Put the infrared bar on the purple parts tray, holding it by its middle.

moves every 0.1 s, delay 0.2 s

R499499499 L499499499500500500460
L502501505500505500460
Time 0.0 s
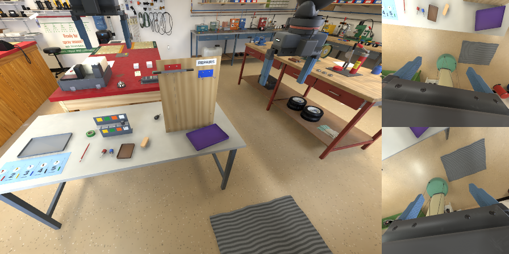C540 R566549358500600500599500511110e653465270 L433530379500600500599500511110e339496296

L507504515500512500460
L513508527500516500460
L517511535500517500460e525507533
L520512540500517500475e530507536
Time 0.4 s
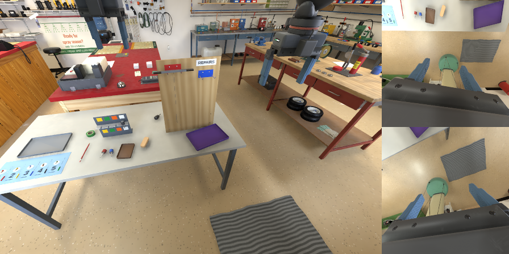C540 R566549358500600500599500511110e653465270 L435531384500600500600500499064e341497299

R501498498 L521512543501517500500e532509537
R500498497 L521512542501517500500e533510537
L521513543501518500500e536512538
L520513542501518500500e537513536
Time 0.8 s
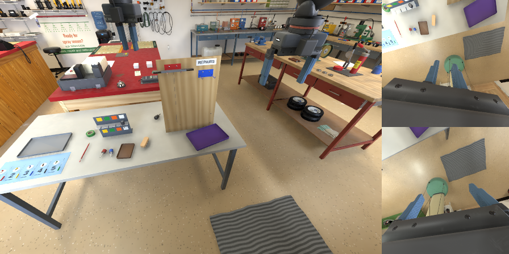C540 R566549358500600500599500511110e653465269 L443537402500600499596500474030e352499312

L519513542501517500500e539515535
L519513544501517500500e542515534
L520513544501517499500e545515534
L520513544501517500500
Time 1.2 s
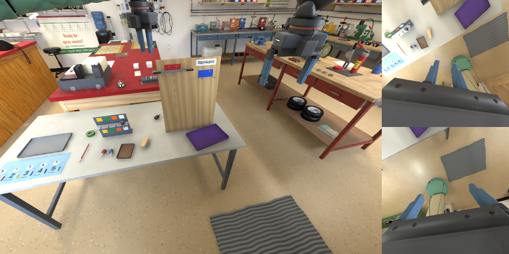C540 R566549357500600500599500511110e653465269 L452543421500600499586500449030e366503326

L520513543501518500500
L520512542501517500500
L519512543501517500500e558518529
L519515543501518500500e563519527
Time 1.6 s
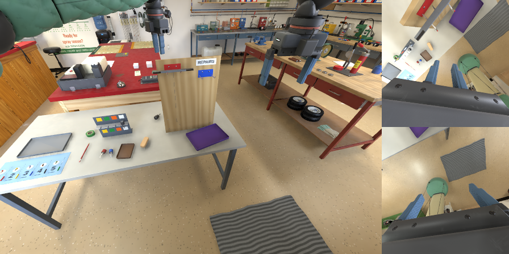C540 R566549357500600500599500511110e653465268 L461550441500600499570499429030e383509338

L519517542502518500500e566523526
L517519536502517500500e564525522
L514519530501517500500e563525518
L509516522501517500500
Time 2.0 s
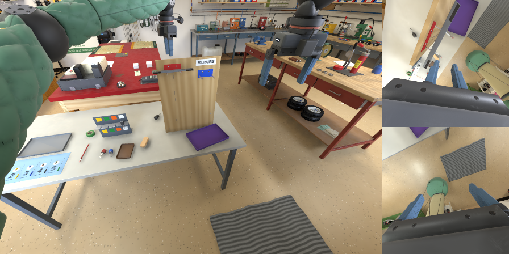C540 R565549357500600500599500511110e652465268 L470557460500600499549499413030e405516348

L506513515501517500500
L502508507501512500500
L499502500501505500500
hold
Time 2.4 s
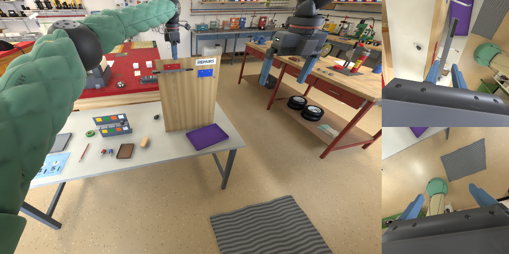C540 R565549357500600500599500511110e652465268 L474565469500600499526499403030e422523352

hold
L499500498
L500506498
L500514498
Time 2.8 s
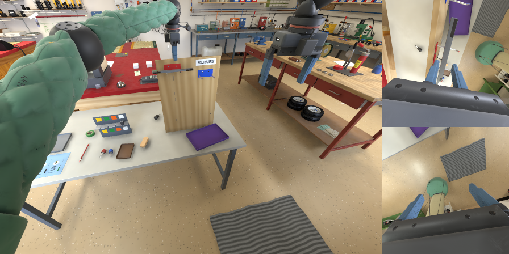C540 R565549357500600500599500511110e652465268 L474565470500600500523500403030e423524353

L499522498
L498526498501501500500
L498524497e511517505
L498519497e514514504
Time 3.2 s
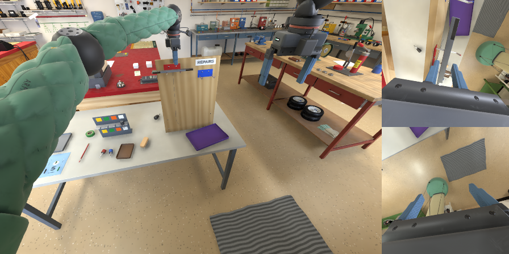C540 R565549357500600500599500511110e652465268 L474572470500600500523500403030e421527354

L499513497
L500509497
L500504498
hold
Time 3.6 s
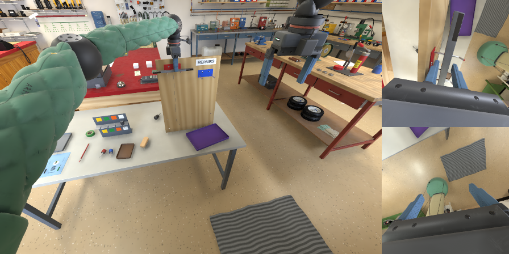C540 R565549357500600500599500511110e652465268 L475580470500600500523501403030e419530354

L498498498
hold
L498498497500500500470
hold
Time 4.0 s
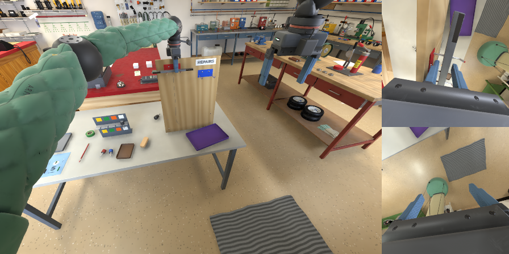C540 R565549357500600500599500511110e652465268 L474581470500600500523500403030e418531354

hold
hold
L499497498
L499491498
L499484496
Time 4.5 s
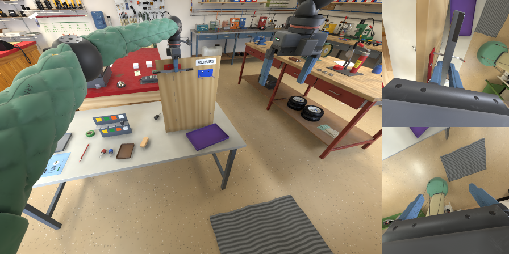C540 R565549357500600500599500511110e652465268 L475581470500600500523500403017e418531354

L500481488
L503482477
L506488464e480493495
L508496454500499499500e472494494
